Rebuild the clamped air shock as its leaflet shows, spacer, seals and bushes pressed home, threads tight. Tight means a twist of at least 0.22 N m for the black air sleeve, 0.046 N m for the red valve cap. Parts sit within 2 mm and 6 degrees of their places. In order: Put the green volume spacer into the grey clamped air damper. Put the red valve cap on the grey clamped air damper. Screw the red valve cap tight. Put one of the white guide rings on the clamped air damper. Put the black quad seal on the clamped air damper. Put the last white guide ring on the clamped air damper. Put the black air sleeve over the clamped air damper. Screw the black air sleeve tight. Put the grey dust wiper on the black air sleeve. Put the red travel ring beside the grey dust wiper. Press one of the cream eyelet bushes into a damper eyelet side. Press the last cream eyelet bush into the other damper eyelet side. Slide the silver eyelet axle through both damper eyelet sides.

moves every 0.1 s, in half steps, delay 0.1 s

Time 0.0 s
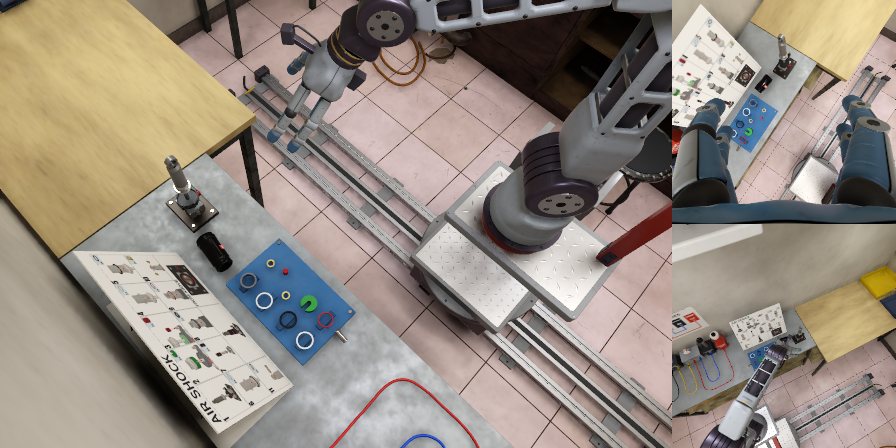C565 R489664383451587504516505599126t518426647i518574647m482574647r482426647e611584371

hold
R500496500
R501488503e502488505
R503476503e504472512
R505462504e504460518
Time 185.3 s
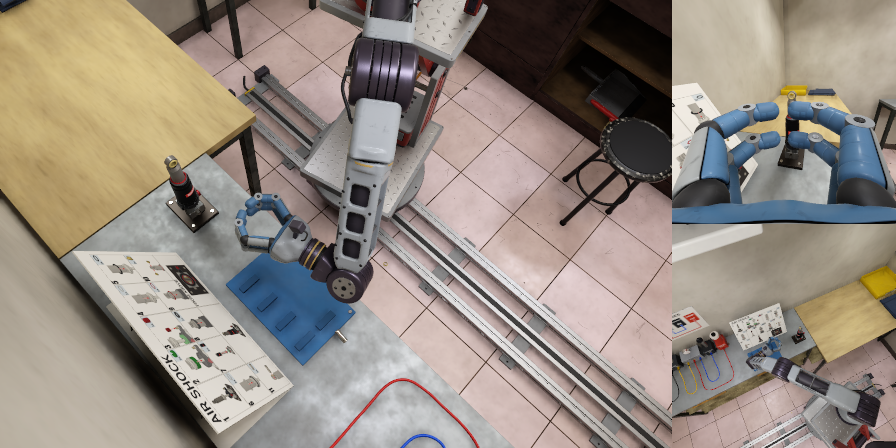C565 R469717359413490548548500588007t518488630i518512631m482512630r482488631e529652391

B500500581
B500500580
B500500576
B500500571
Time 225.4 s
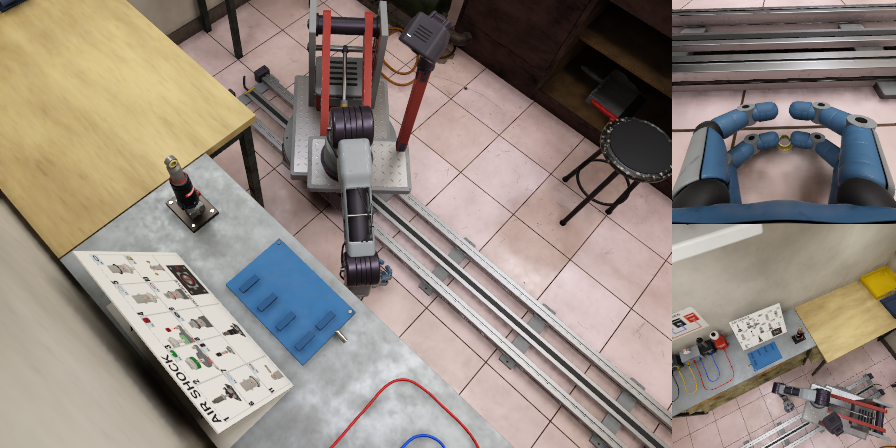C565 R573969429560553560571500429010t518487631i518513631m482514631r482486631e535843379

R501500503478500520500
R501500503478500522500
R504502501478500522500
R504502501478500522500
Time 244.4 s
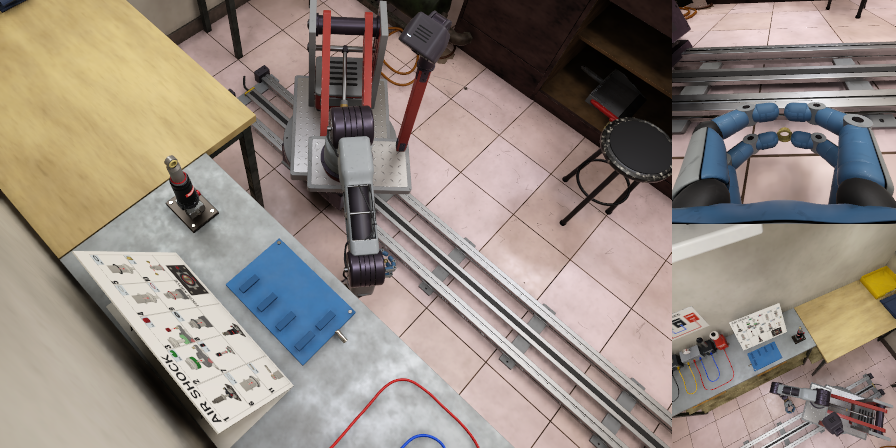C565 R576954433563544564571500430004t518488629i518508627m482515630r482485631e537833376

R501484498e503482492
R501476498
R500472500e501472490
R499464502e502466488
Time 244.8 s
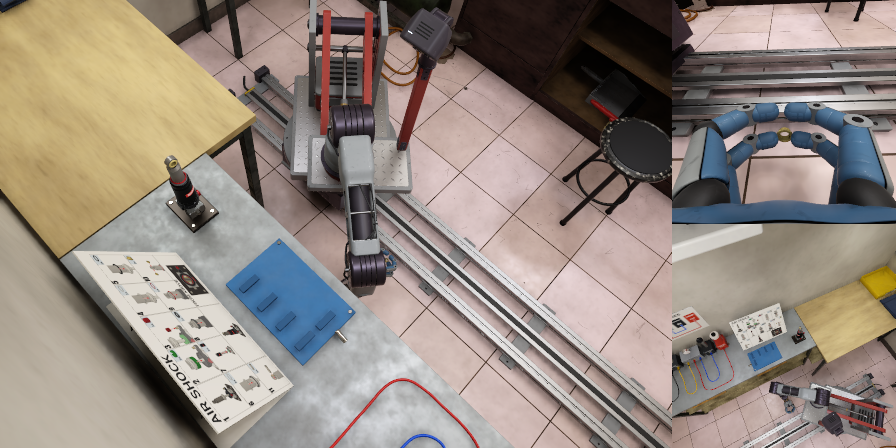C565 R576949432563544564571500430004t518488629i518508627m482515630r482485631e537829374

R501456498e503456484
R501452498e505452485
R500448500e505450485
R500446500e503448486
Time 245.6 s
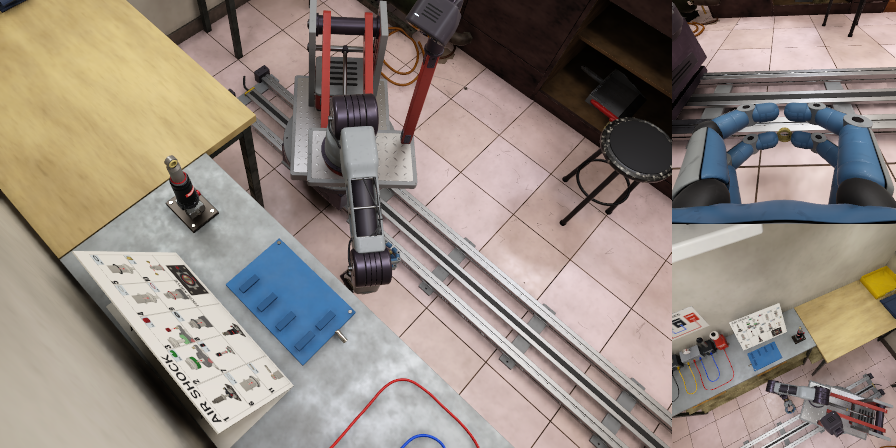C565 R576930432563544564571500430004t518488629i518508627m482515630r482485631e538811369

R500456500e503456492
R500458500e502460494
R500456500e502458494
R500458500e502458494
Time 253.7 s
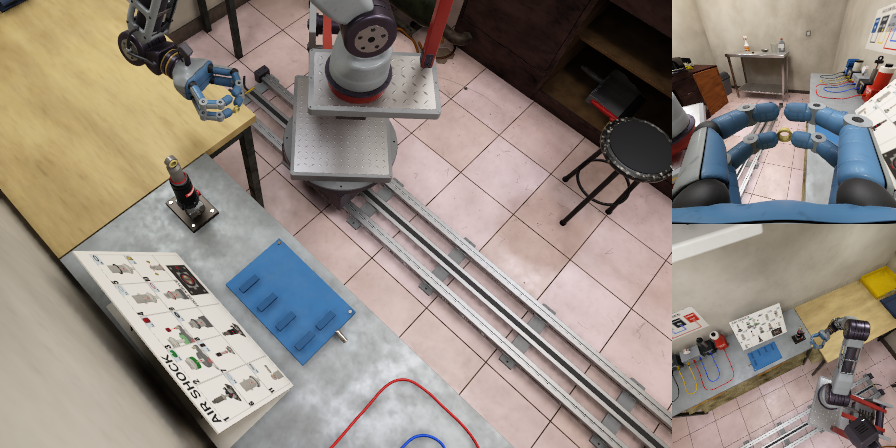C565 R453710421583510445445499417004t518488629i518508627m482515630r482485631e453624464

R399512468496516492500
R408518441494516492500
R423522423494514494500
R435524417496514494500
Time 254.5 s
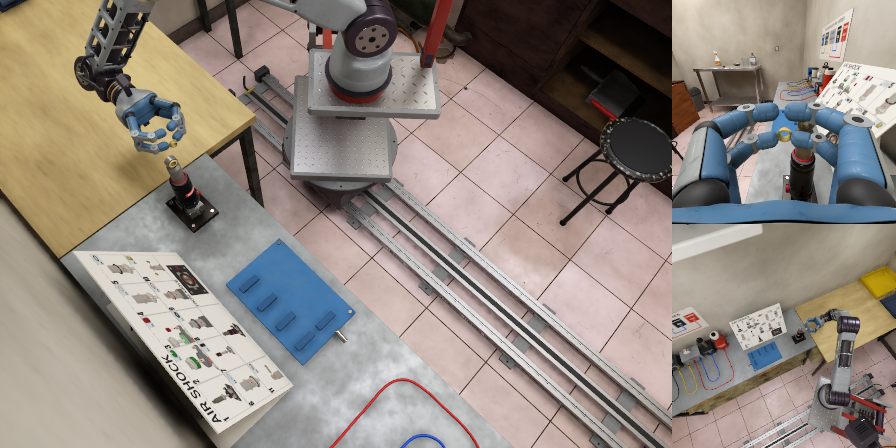C565 R423717400573500432432500427004t518488629i518508627m482515630r482485631e437645458

hold
R501500498500502500500
hold
hold
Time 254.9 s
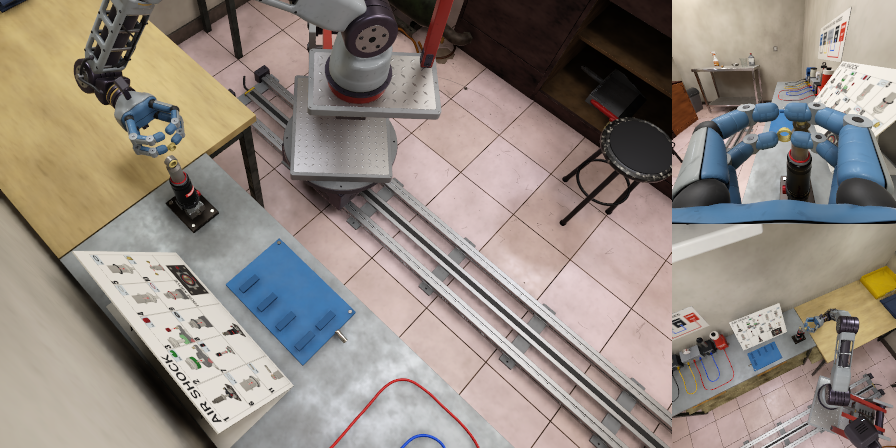C565 R423717400572500431431500428004t518488629i518508627m482515630r482485631e437645458

hold
R494500487
R489498477500502500500
R488498473502502501500
R489498475501502503500
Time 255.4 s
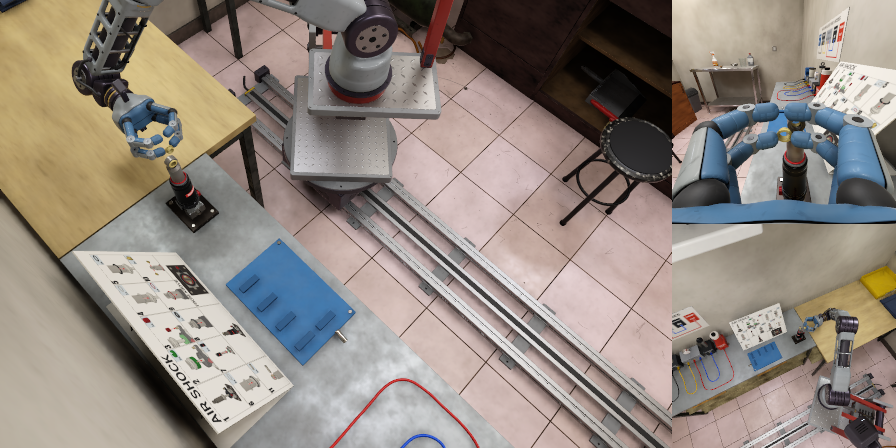C565 R422717397572500431431500428004t518488629i518508627m482515630r482485631e437645456

R493500483
R498500495500502500500
hold
hold
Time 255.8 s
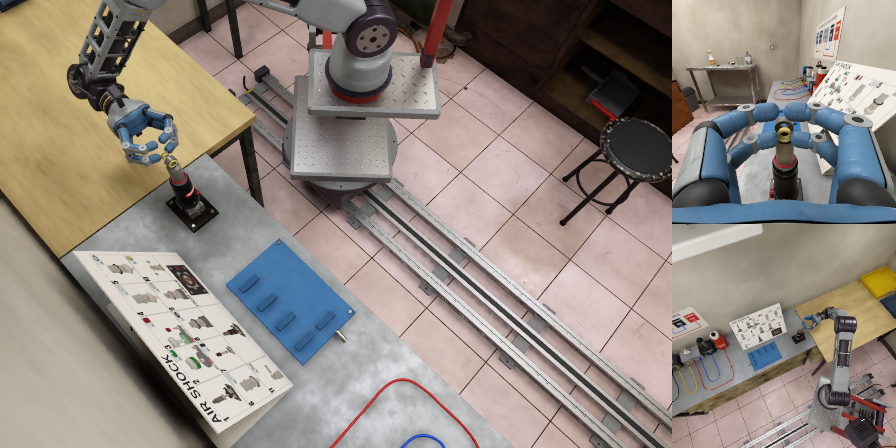C565 R420716394571501430430500429004t518488629i518508627m482515630r482485631e437646455

hold
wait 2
R503500499499498497500
R503502497497496497500
R504502493495498496500
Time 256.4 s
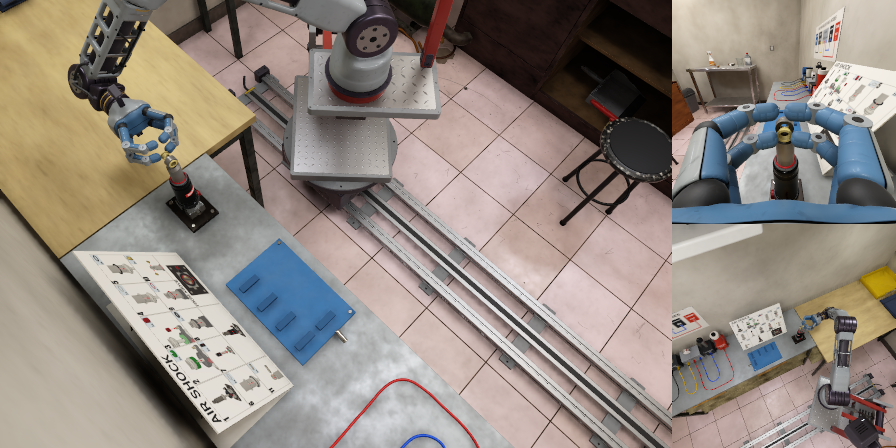C565 R421717394572499431431500428004t518488629i518508627m482515630r482485631e437647454

R507500492497498497500
R506500494
R504502495
R503502497
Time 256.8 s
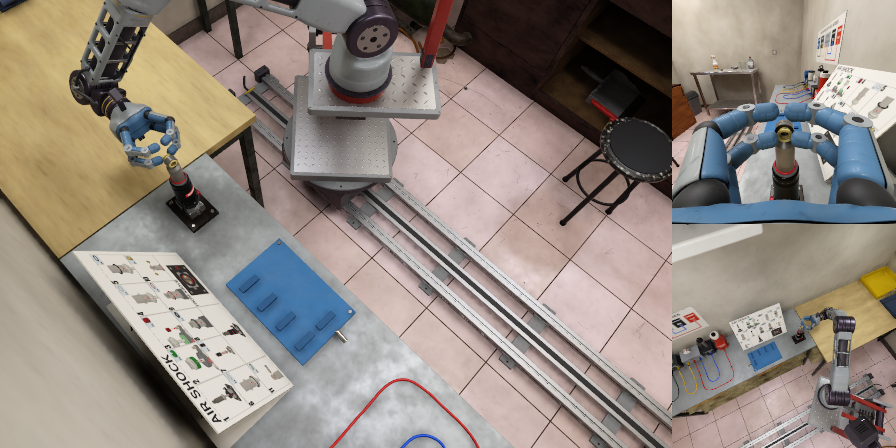C565 R422717392573497431431500427004t518488629i518508627m482515630r482485631e437647453

R503502497
R503500497
R503500497
R503500497
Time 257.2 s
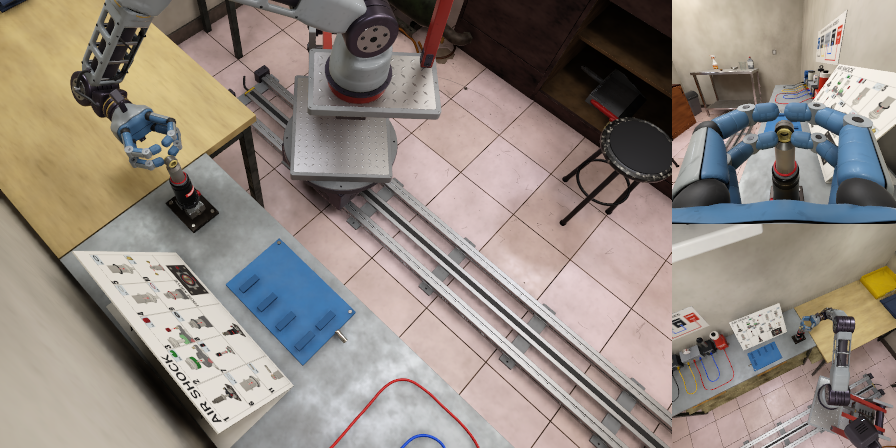C565 R422717392573497431431500427004t518488629i518508627m482515630r482485631e437647453

R503500497
R503500497
R500500500
hold
hold
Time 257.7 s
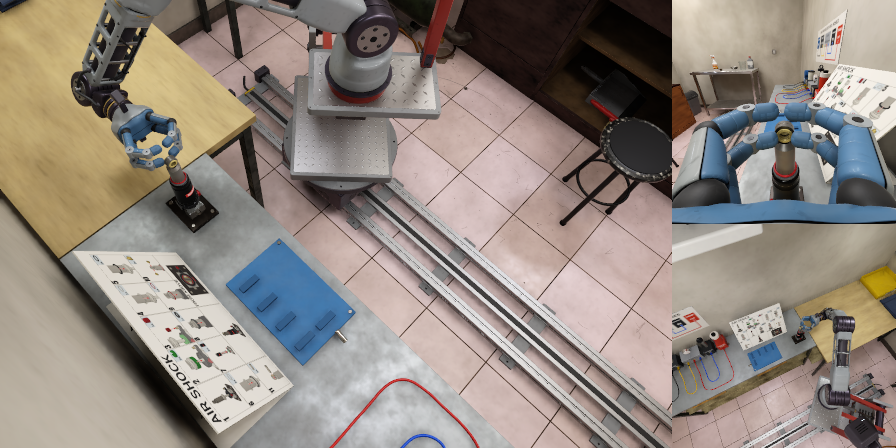C565 R423717392573498431431500427004t518488629i518508627m482515630r482485631e437647453

hold
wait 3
Rt500499500i500501501m500494498r500505497
Rt500497501i500505502m500498499r500501499
Rt500494502i500509503m500502500r500497500
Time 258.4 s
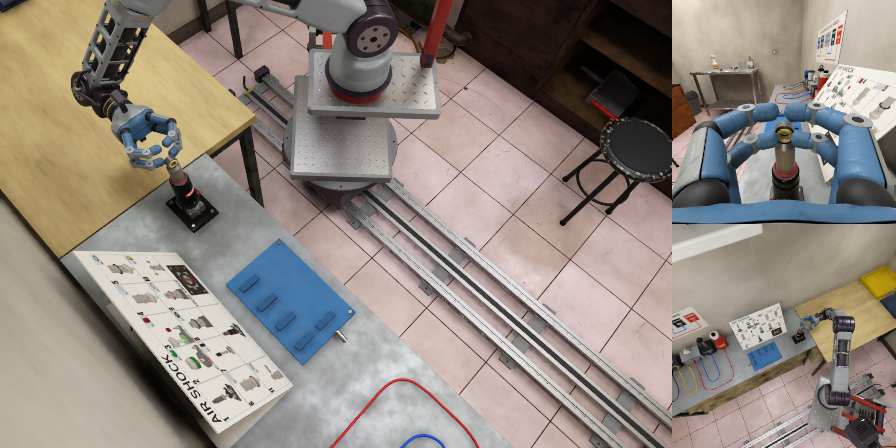C565 R423717392573498431431500427004t518488629i518509628m482515630r482485630e437647453

Ri500509502m500503500r500496500
Rm500504501
hold
hold
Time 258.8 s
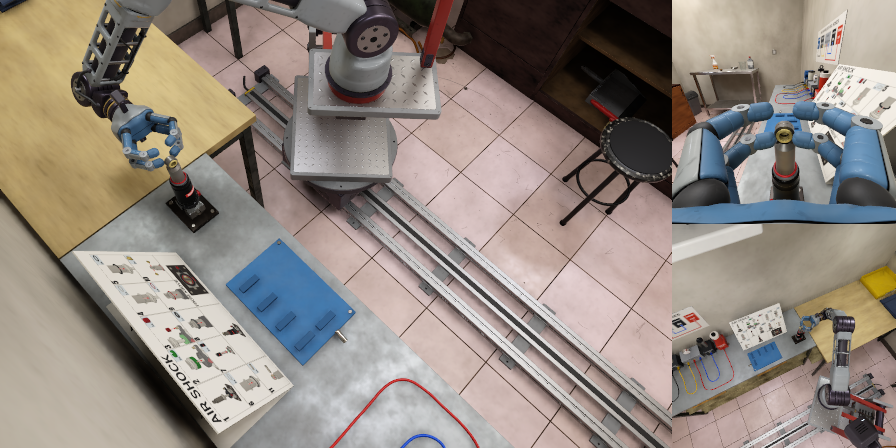C565 R423717392573497431431500427019t518482631i518517630m482517630r482482630e437647453

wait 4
R496500505
R493500508
R493500508
hold
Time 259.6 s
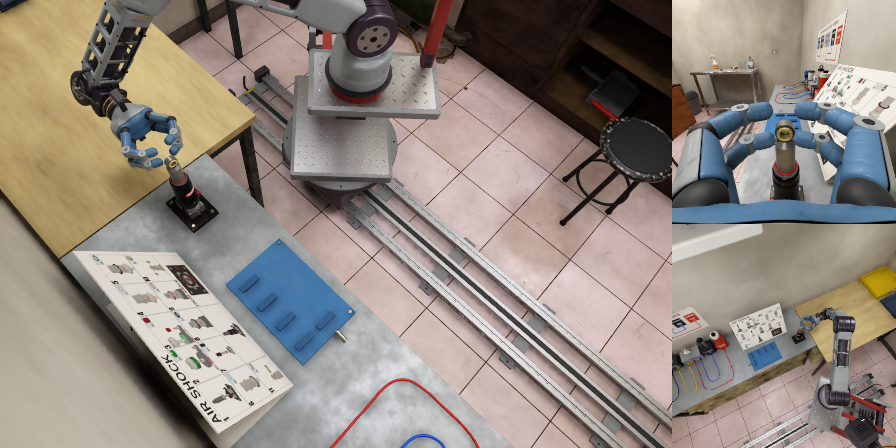C565 R422717393573497431431500427020t518482631i518519630m482519631r482481630e436647453

hold
hold
Rt500505500i500497500m500496500r500503500
Rt500506500i500495500m500495500r500505500
Rm500495500
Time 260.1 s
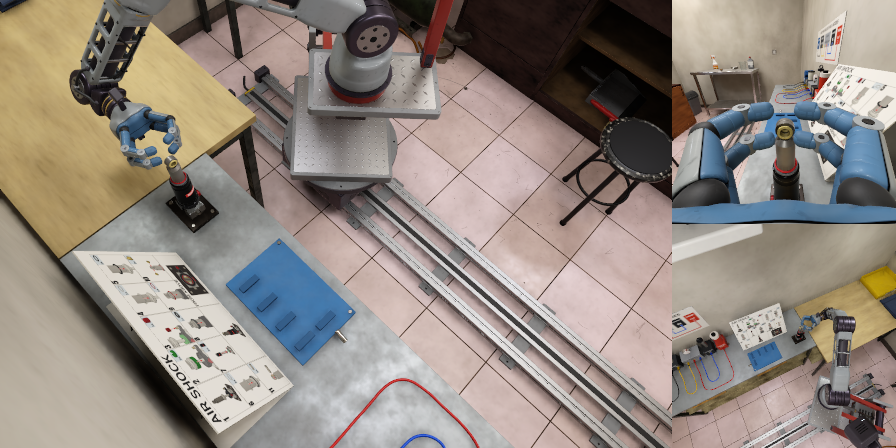C565 R422717393573497431431500427014t518486631i518516630m482516631r482484630e436647454

Rt500500499i500498500m500498500r500502500
Rt500503498i500494497m500493497r500506497
Rt500499500i500499500m500498500r500501500
Rt500500499i500498499m500497499r500502499
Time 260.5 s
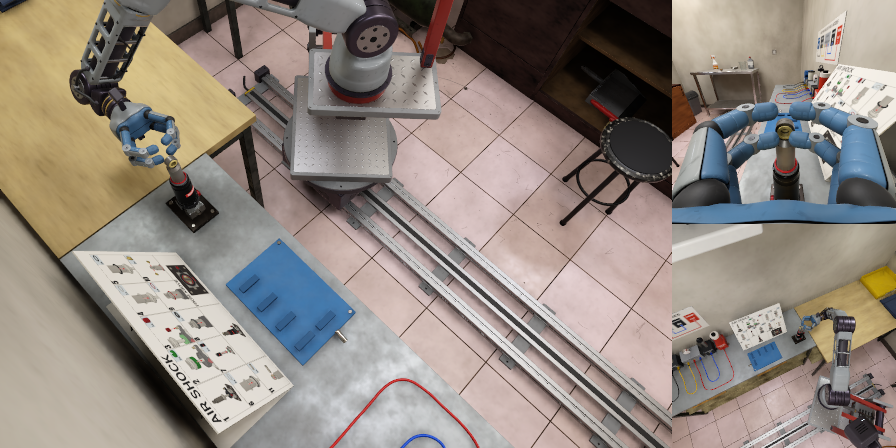C565 R422717393573497431431500427008t518488629i518512629m482511630r482488629e436647454

Rt500505498i500492497m500492496r500508497
Rt500501500i500500501m500499499r500501500
R501500498t500503499i500495498m500495498r500505498
R504500495t500497502i500504503m500505503r500496503
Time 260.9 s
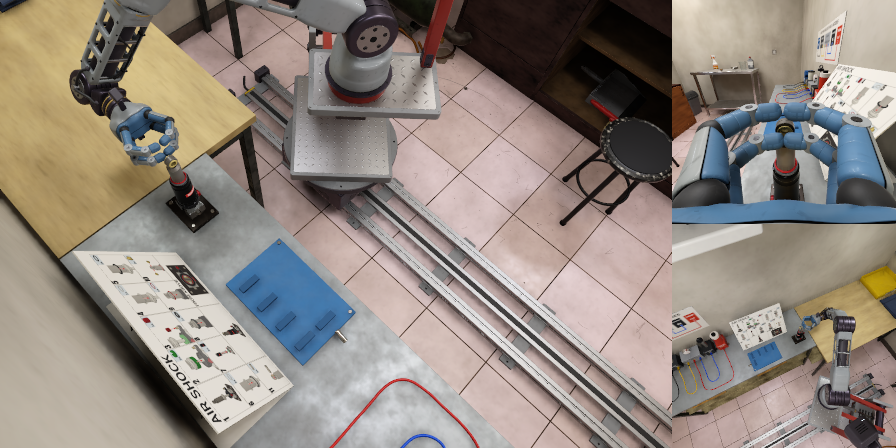C565 R422717393573497431431500427002t518490629i518509629m482507628r482492628e436647454

R507500492
R510500489r500496502
R513500487
R515500486i500501500m500503501
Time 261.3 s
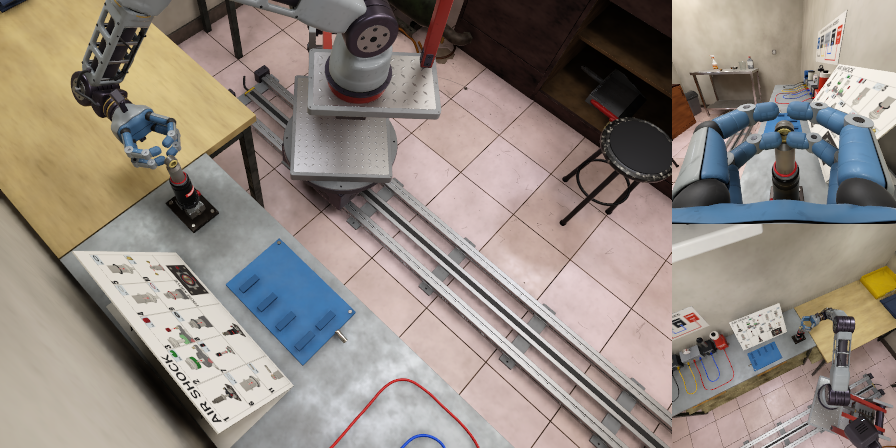C565 R423717392572498431431500428007t518488630i518511631m482510629r482489629e437647453

R516500484m500503502r500498502
R516500484m500503504r500498503
Rm500503505r500498504
R510500491m500504506r500498505
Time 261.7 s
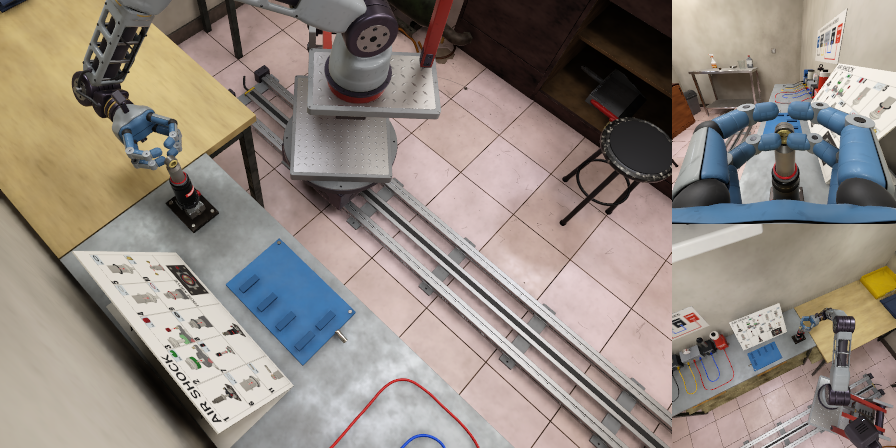C565 R423717391572498431431500428008t518488630i518512631m482510627r482489627e437646453

R503500497r500497506
R497500503m500505507r500497506
R490500509
R490500509m500505505r500496504
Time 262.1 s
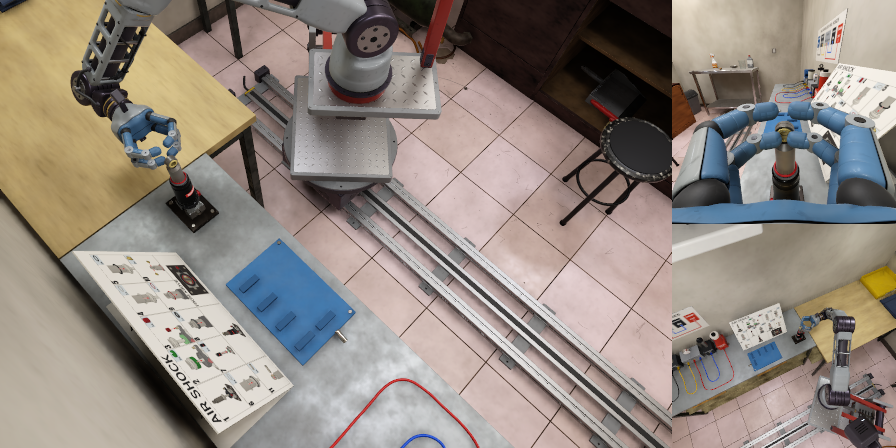C565 R423717392572498431431500428008t518488630i518512631m482511631r482489631e437647453

Rr500498501
Rm500499498r500501498
R499500502m500497496r500502497
hold
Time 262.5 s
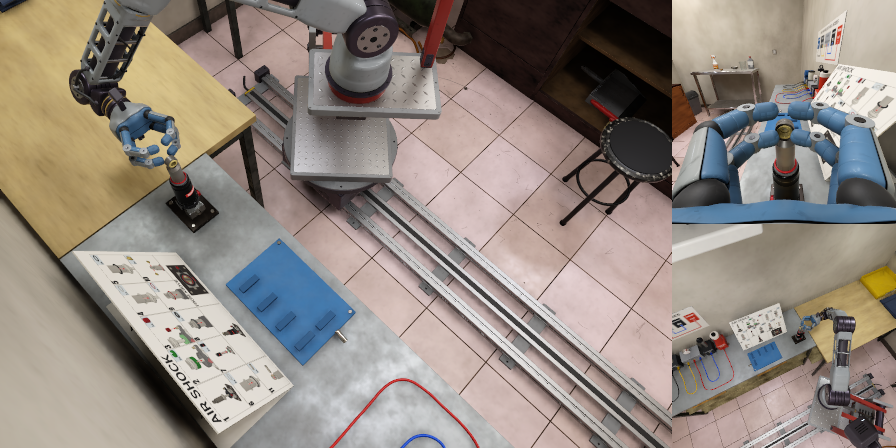C565 R422717393573498431431500427008t518487630i518512631m482514633r482487632e437647453

hold
hold
R498500499
hold
hold
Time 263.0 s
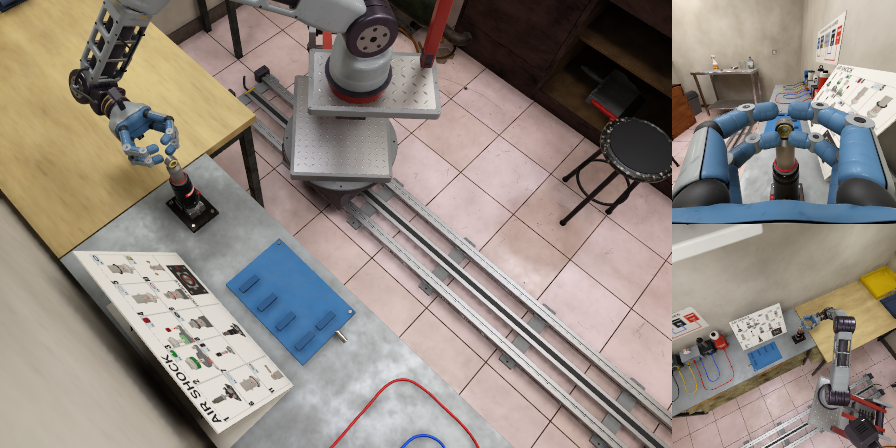C565 R421717393573497431431500427008t518487630i518512631m482512631r482488631e436648454

hold
R496474507506502506500t500497500i500504500m500504500r500496500
R494450513513502513500t500493500i500507500m500507500r500493500
R508436509520502522500t500493500i500507500m500507500r500493500
R525444494526502524500i500505500r500495500
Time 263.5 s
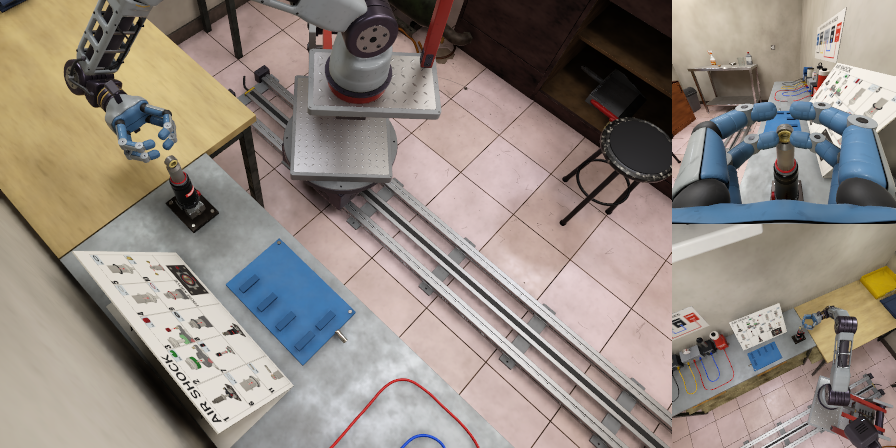C565 R420710395572506431430500428017t518483631i518516631m482517631r482484631e442638456

R548454478527504526500
R562474462527504526500
R573496447523502525500
R579518436519502519500
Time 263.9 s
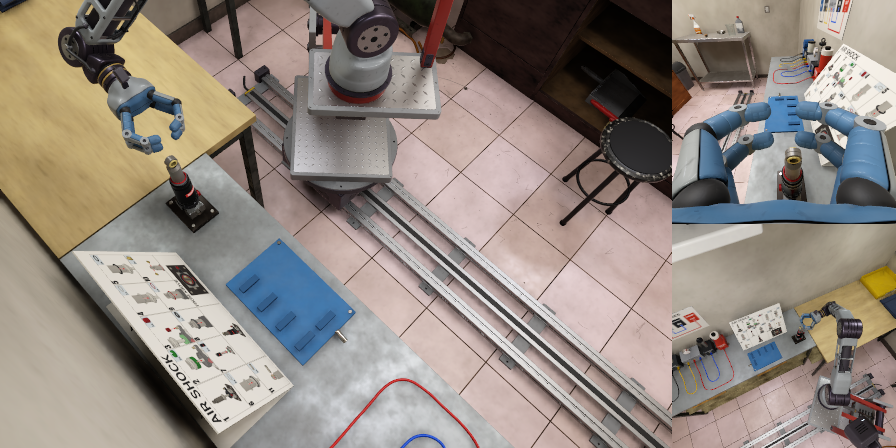C565 R431703389566532432429500430024t518480631i518520631m482520631r482480631e459621454

R581530430516502516500
R582532429516500516500
R580534428516500516500
R580536428514500513500
